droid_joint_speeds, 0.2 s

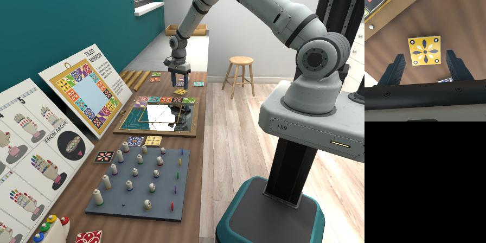R joints 101 54 84 0 42 -101, -62 -607 44, 0 1 -100, -1 -100 -1, 66. Torso joints 505. Base. Camera 822 42 502, -69 -50 -53, -57 82 -3

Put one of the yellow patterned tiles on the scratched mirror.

[0.01, 0.13, -0.03, 0.00, -0.10, -0.01, 0.40, 0.000, 0.000, 0.000, 0.00]
